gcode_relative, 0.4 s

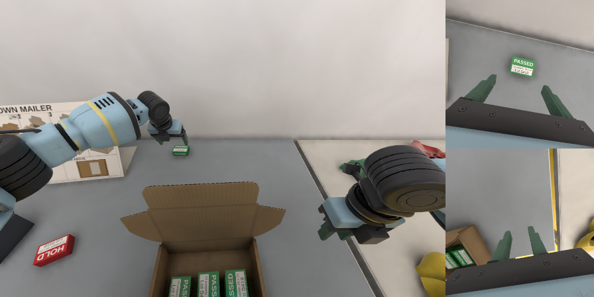R 333 -254 131, 0 0 -100, 0 -100 0, 35. L 698 204 105, 34 -1 -94, -3 -100 0, 95. Base. Head 0 42. Camera 198 0 516, 74 0 -67, 0 -100 0

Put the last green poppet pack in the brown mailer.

T2 G91 G1 X22.1 Y-5.6 Z-18.7 A-0.2 B0.4 C0.0 S94.5
